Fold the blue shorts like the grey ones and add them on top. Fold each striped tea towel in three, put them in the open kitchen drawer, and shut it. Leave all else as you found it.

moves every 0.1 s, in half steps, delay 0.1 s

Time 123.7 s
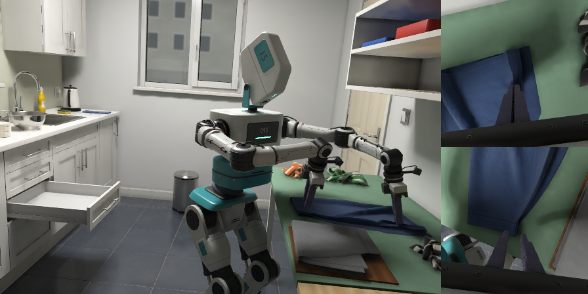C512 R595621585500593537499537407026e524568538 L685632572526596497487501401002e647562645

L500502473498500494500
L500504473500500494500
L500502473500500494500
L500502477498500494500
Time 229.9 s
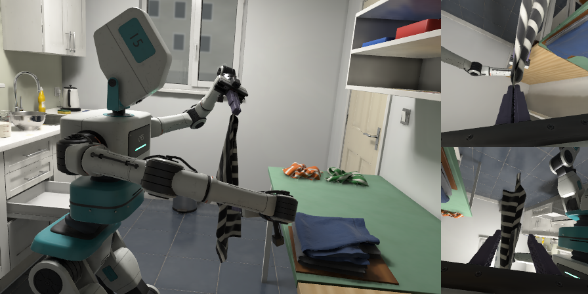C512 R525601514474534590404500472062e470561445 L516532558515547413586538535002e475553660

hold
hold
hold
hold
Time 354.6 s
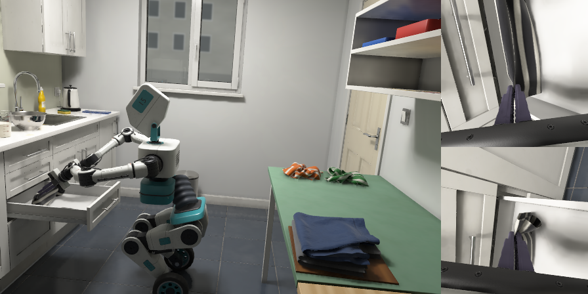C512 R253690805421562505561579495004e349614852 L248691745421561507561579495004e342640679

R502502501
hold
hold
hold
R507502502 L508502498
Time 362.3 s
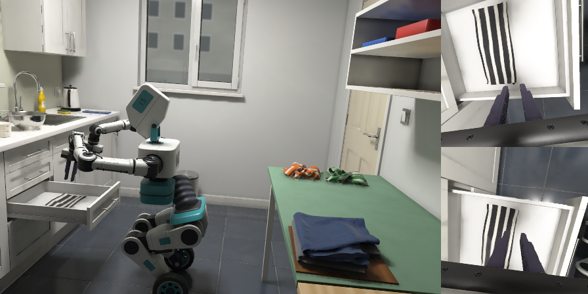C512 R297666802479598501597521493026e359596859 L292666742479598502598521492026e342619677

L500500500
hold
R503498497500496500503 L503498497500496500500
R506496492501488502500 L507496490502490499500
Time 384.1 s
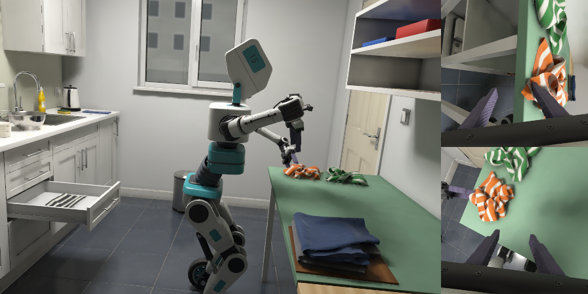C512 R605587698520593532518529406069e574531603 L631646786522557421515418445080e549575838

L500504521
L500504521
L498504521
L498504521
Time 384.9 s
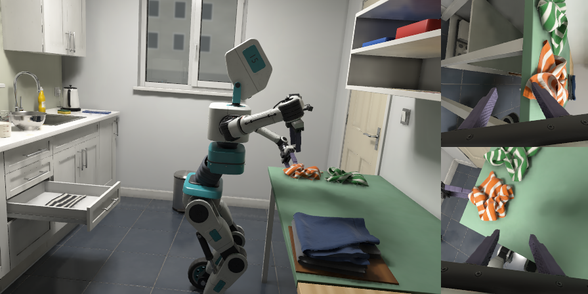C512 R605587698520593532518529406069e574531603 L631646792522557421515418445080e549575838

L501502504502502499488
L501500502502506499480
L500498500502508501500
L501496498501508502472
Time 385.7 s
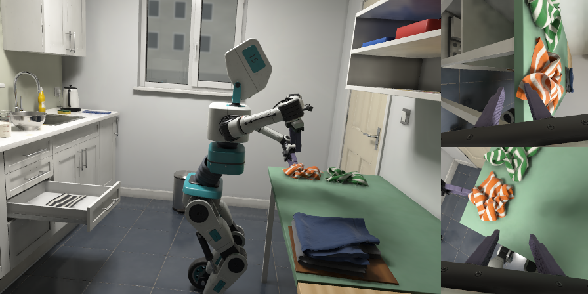C512 R605587697520593532518529406069e574531603 L632643790514556418509417445046e554576836

L497506505504508501500
L498508507504506501490
L497506505504508501500
L496508507505508503491
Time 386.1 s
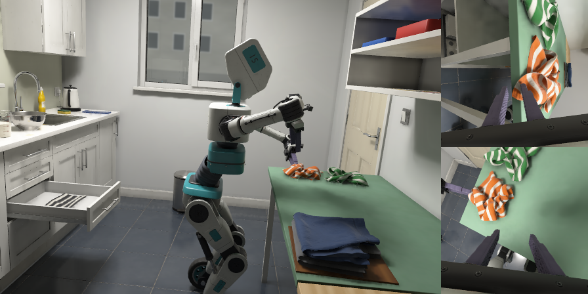C512 R605587697520593532518529406069e574531603 L632641789510556417506417445030e556577834

L495506506505508503500
L496508507504508501490
L499496496
L500492494502502499493
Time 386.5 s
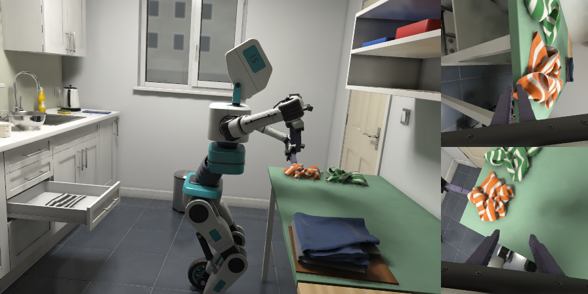C512 R605588698520593532518529406069e574531603 L631641790505557418504418443013e558577833

L499492498502500499494
L500492500500500500495
L500490500
L500490500
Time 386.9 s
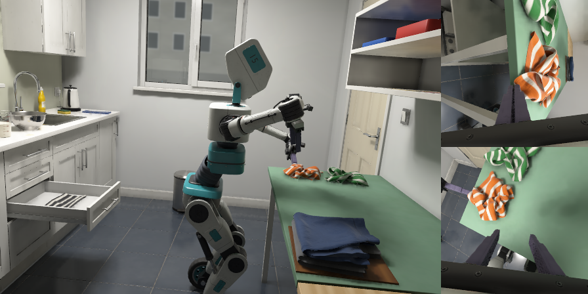C512 R605587698520593532518529406069e574531603 L631639789505557418503418443004e558576834

L501492502
L501492502
L500494500
hold
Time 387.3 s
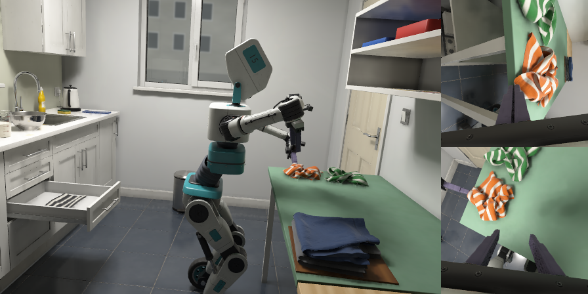C512 R605587698520593532518529406069e574531603 L631638790505557418504418443002e557575834

L500498500
hold
L500500500
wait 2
R500498494504504505500 L499490498501498502500
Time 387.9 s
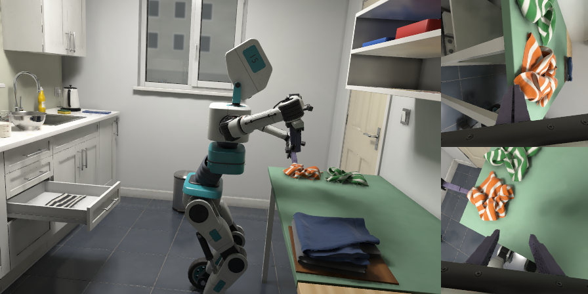C512 R605587698520593532518529406069e574531603 L631637790505557418503418443002e557575834

R501498487507510510495 L499480496499494504500
R503496480511516516500 L498468494499492504500
R504494478512518519491 L498460492499490504500
R505492476514520521500 L498456494498490507500
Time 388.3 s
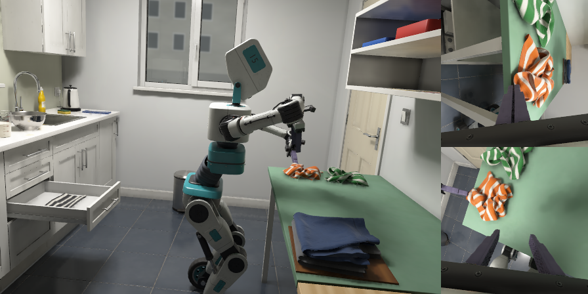C512 R605587695514592536507536407069e572534599 L631632789507557418508418443002e554572837

R504494476514520521500 L496456493496490507500
R504500476514520521500 L494454487496486507500
R502504477514520521500 L493452481496482509500
R500506477514520521500 L492450479497482511500
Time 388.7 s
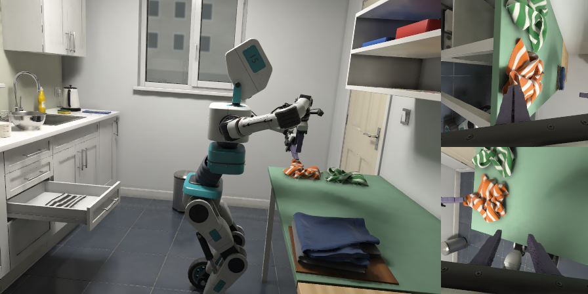C512 R606586689506589545487545412060e568539592 L630622786512556418519418446002e547568840

R502504477514520521497 L494448479497482511500
R502504477514520521500 L492450479497482511500
R502504477512520521500 L492450479497482511500
R502506477512520521500 L493450481495482512500
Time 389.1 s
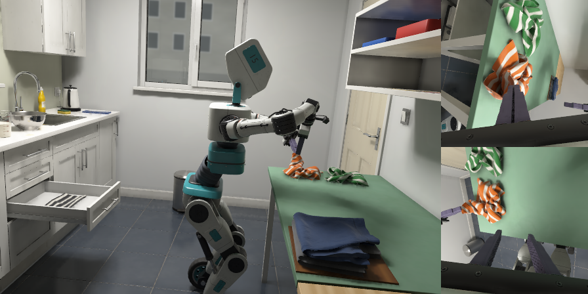C512 R606587684499584554466551421060e564544587 L628611782519556419533419451002e540565842

R502506477514520521500 L493450481495482510500
R502506477514520521500 L492450479496482509500
R502504477514520521500 L491448477497482511500
R501506481515520523500e477510484 L490444474497484511500
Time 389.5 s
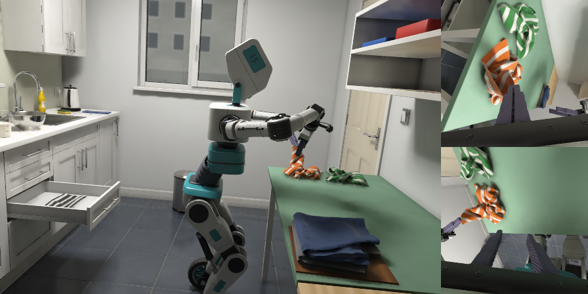C512 R607588679495578563446551433057e558549582 L627600777526556421545421459002e535562844

R499506484514520521496e477508486 L489440468497482511500
R497506484514520521500e474516482 L488438464495482512500
R497508484514520521500 L488438464495482512500
R497508484514520521500 L490440465495482512500
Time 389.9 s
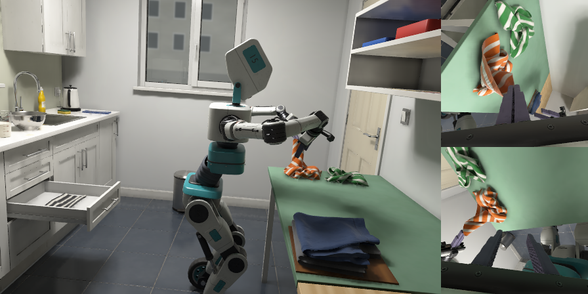C512 R606589675493569572429547448056e553552579 L624587770532556424557424468002e532560844

R497508484512520521500 L490438465497482511500
R497506484512520521500 L488438464497482511500
R497506484514520521500 L488438464497482511500
R497508484514520521500 L489440463495482512500
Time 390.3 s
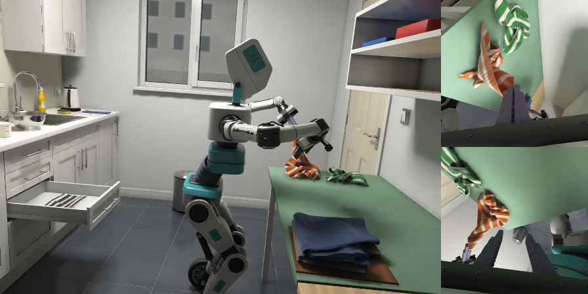C512 R606591672495560580415539465053e547556575 L622574763537558427567429478002e534559844

R500508485514520521497 L489440463495482510500
R501508489514518521500 L488440460496484509500e527480492
R501508496514518519500 L488442451498488507500e540472486
R501510496512518519500 L489444449498490507500
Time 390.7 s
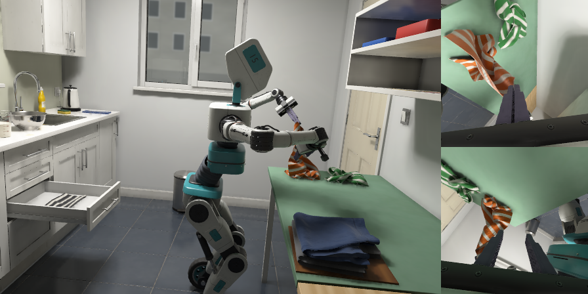C512 R606592669498550586406528482050e542558573 L619560754542559431574433488002e541555842

R501510496512518519500 L488444451496488507500
R501510496514518519500 L488442451496488507500
R499510496514518519500 L488442449498488507500
R501510496514518519500 L488442449498488507500
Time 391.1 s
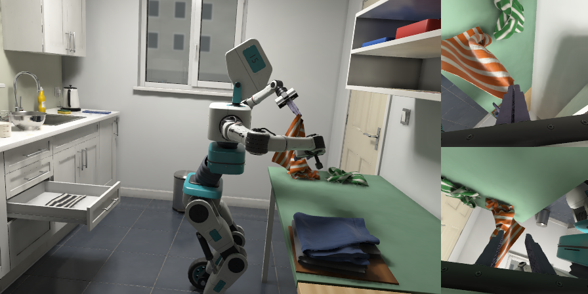C512 R606595668503542591401514497050e537561572 L617548743545560434578437495002e551548838

R501510496511518518500 L489444453498490507500
R501508498509514516500 L491454461497492505500
R501506498508510512500 L494466471497492503500
R501504498504506505500 L497482484
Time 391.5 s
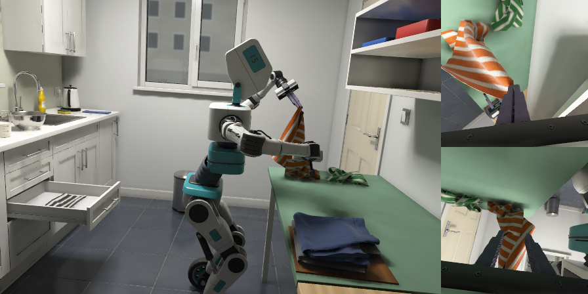C512 R606597668509535593400501509050e534562571 L615537734547561436580441502002e559540832

Le499488496
R501500502500500500500 L500500500
hold
R500500500 L500500500501500502500
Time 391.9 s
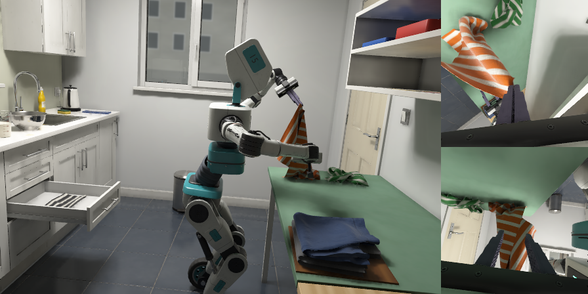C512 R607597668510534593401500511050e533562571 L614536732547561436581441503002e559539831

hold
hold
hold
hold
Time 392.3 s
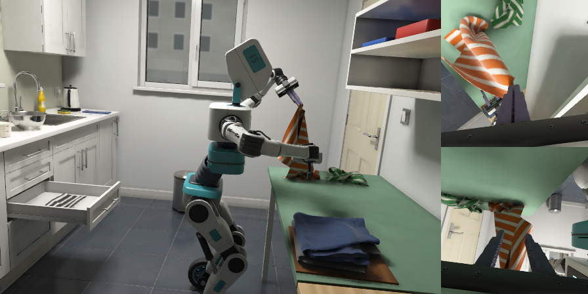C512 R606597667510534593401500511050e533562571 L614536732547562437581442503002e559538831

hold
hold
hold
hold
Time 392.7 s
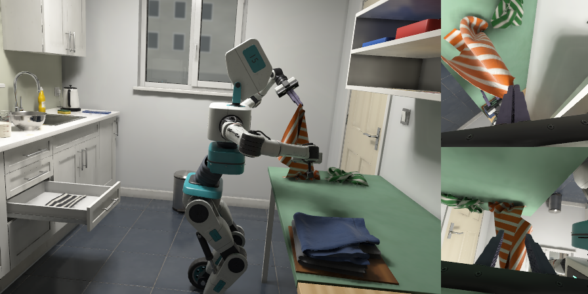C512 R606597667510534593401500511050e533562571 L614536732547562437581442503002e559538831

hold
hold
hold
hold
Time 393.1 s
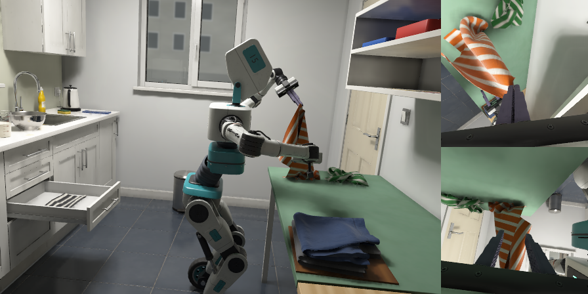C512 R606597667510534593401500511050e533562571 L614536732547562437581442503002e559538831

hold
hold
hold
hold
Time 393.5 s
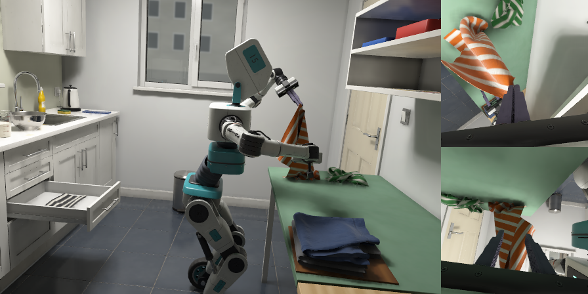C512 R606597667510534593401500511050e533562571 L614536732547562437581442503002e559538831

hold
hold
hold
hold
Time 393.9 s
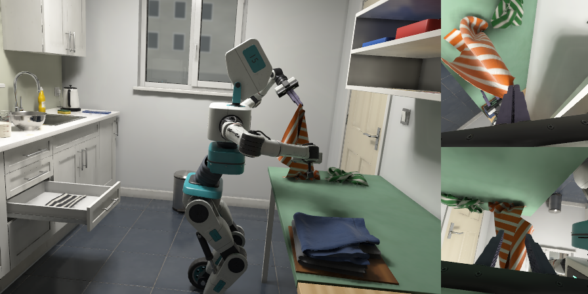C512 R606597667510534593401500511050e533562571 L614536732547562437581442503002e559538831

hold
hold
hold
B499500502
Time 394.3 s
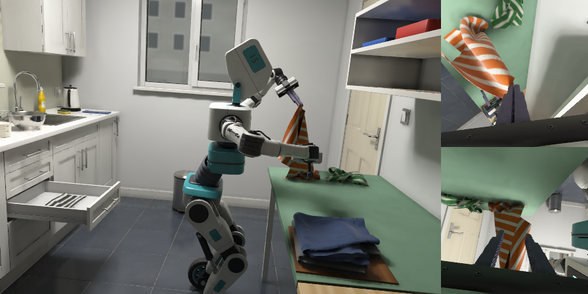C512 R606597667510534593401500511050e533562571 L614536732547562437581442503002e559538831

B497500508
B494500519
B491500530
L499498502 B488500540
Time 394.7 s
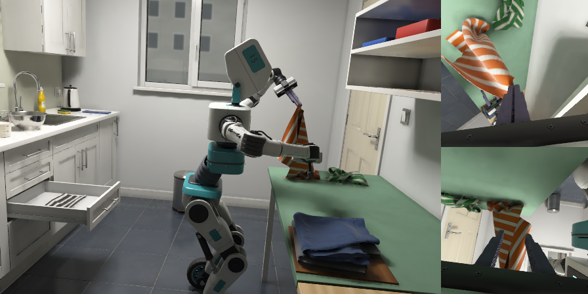C512 R606597671507534594400500507050e538562573 L612536736549562439581442506002e550538834

R499500502 B485499549
L499500502 B483499558
B481499564
L499500502 B479499570
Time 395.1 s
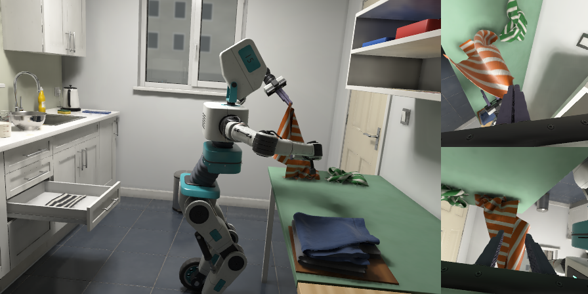C512 R604597687492534594400500491050e553562580 L599536753558562447579442519002e521539839

B477498574
R500498500 B477498577
B476498579
L500500500 B476498579
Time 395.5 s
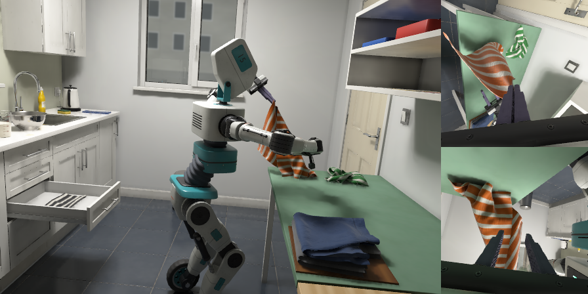C512 R596597709471534589405500469050e572562593 L576536772569561462572441536002e480539838

R500500500 B477498577
B478499574
B479499570
B481499564
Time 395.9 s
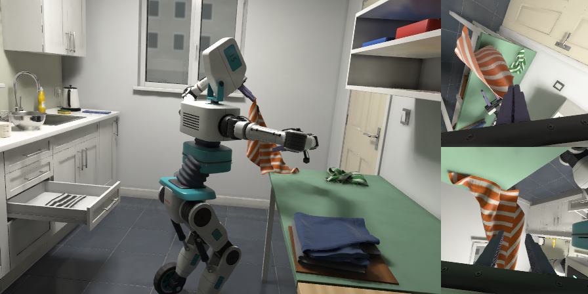C512 R583597729451534580415500448050e586562610 L549536785576561478562442552002e441539828

B483499557
L504500499 B485499549
B488499540
B491500530
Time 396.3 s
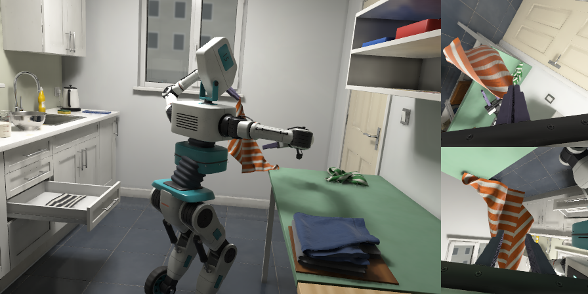C512 R571597741438534571424500434050e593562623 L529536791578561491553441562002e417539816

R501500498 L502500499 B494500519
B497500508
R501500498 B499500498
L504500499 B497500488
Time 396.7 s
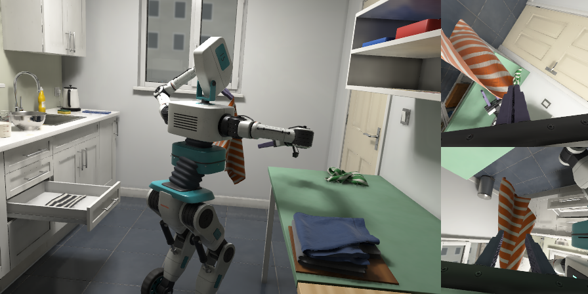C512 R567597744435534568428500431050e594562625 L523536792579561495550441564002e412539813

L502500499 B494500477
R501500498 B490500467
B487501458
L501500498 B485501449
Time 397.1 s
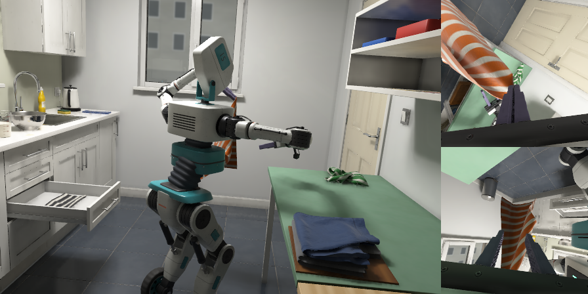C512 R569597734441534573422500437050e585562611 L529536785578562489555442560002e421538815

B483501442
R499500498 B481501435
B479501430
B478501425
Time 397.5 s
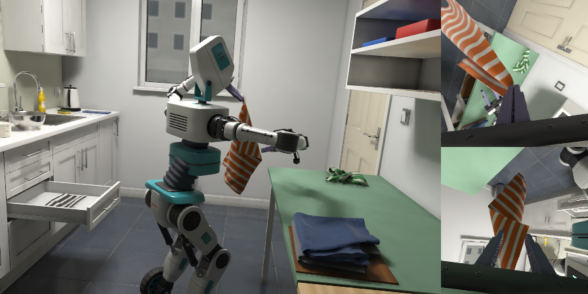C512 R570597710455534583412500452050e561562585 L539536768575562475565442549002e440538817

R500500500 B477502422
R500500500500502500500 B477502421
B477502421
R500500500500500500500 B478502422
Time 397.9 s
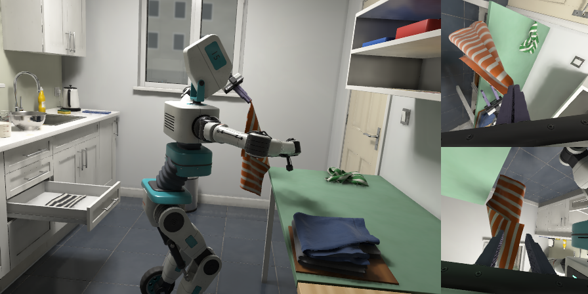C512 R563597680477534591403500475050e524562561 L547536743567562458574442533002e463538815

B478501424
B479501428
B481501434
B483501440
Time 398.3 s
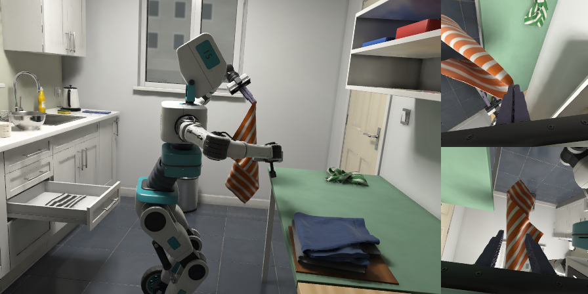C512 R551597653498534594400500498050e488562546 L550536719555562444580442515002e483538808

B484501447
R501500502 B487501455
B490500465
B493500475
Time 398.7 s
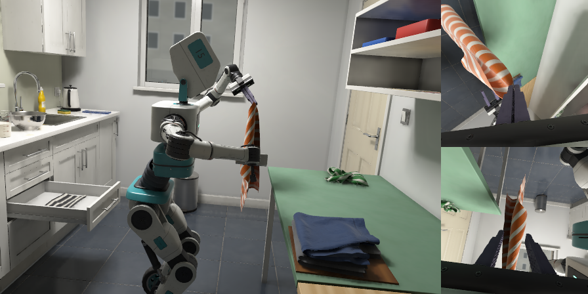C512 R539597637512534593401500513050e463562542 L548536702546562436581442503002e495538801

L501500502 B495500484
R501500502500498500500
hold
hold
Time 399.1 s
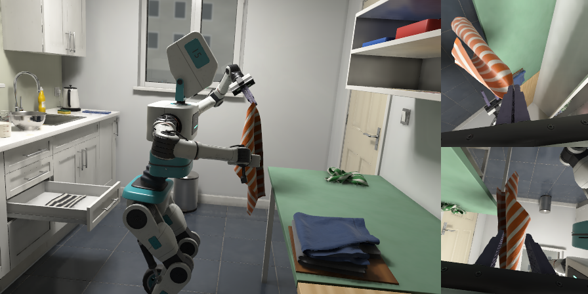C512 R536597634515534593401500516050e458562541 L547536698544561434581441499002e497538800

hold
hold
hold
hold
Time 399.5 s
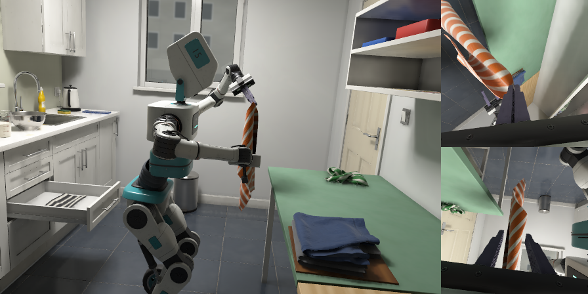C512 R536597634515534593401500516050e458562541 L547536698544561434581442500002e497538800

hold
hold
hold
hold
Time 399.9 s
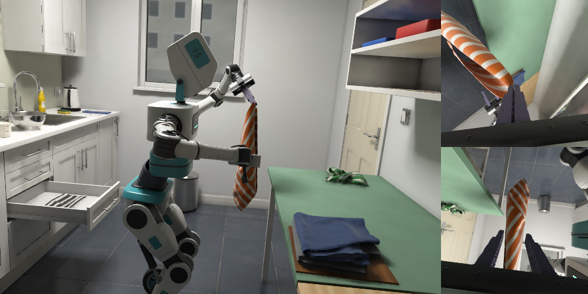C512 R536597634515534593401500516050e458562541 L547536698544561434581442500002e497538800

hold
hold
hold
hold
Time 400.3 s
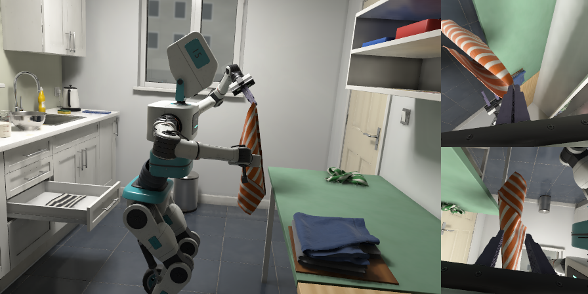C512 R536597634515534593401500516050e458562541 L547536698544561434581442500002e497538800

hold
hold
hold
hold
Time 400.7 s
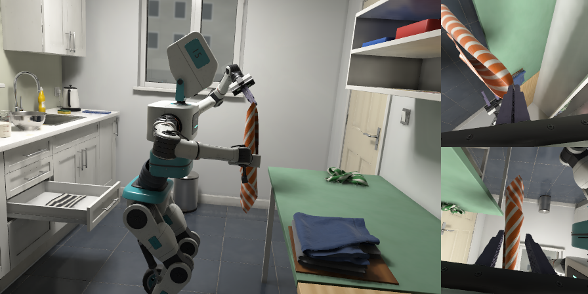C512 R536597634515534593401500516050e458562541 L547536698544561434581442500002e497538800

hold
hold
hold
hold
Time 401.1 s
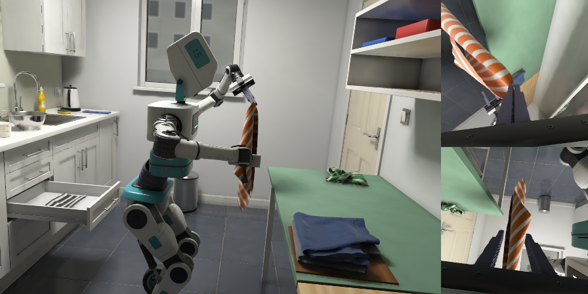C512 R536597634515534593401500516050e458562541 L547536698544561434581442500002e497538800

hold
hold
hold
hold
